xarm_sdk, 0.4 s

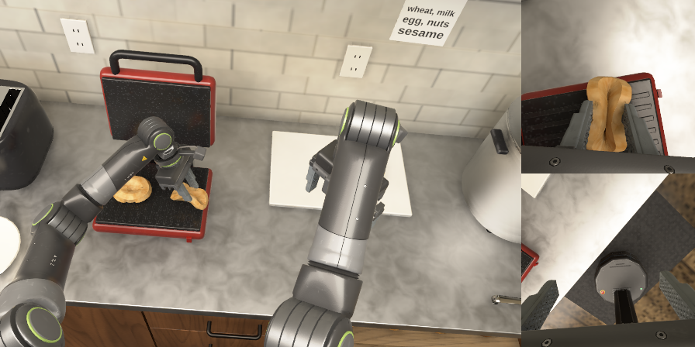R 609 76 466, 0 0 -100, 0 -100 0, 110. L 556 450 127, 18 -30 -94, -86 -50 0, 33. Camera 197 -105 1137, 43 39 -81, 74 -67 8
right.set_servo_cartesian([609.2, 76.3, 466.3, 179.9, 0.2, 0.0])
right.set_gripper_position(850)
left.set_servo_cartesian([556.5, 449.6, 127.0, -180.0, -20.5, -59.8])
left.set_gripper_position(252)

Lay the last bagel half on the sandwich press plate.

right.set_servo_cartesian([608.9, 76.2, 466.1, 179.8, 0.2, 0.0])
left.set_servo_cartesian([546.1, 497.7, 101.8, -179.7, -19.9, -59.9])
left.set_gripper_position(247)
